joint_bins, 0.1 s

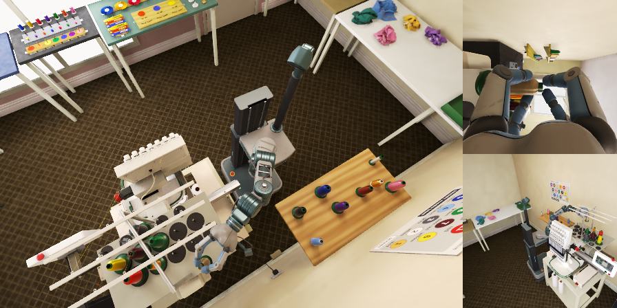R joints 49 -11 10 55 33 28 31, 496 -587 492, 40 -91 -11, -61 -35 71, 33, tips 0 -32 157, 20 0 152, 0 19 153, -33 0 157. Torso joints 590. Base. Camera 480 -475 1338, -33 18 -93, 45 89 1

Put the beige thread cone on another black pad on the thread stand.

125 136 140 115 138 122 123 28 128 128 128 128 128 128 128 128 128 128 128 128 128 128 128 128
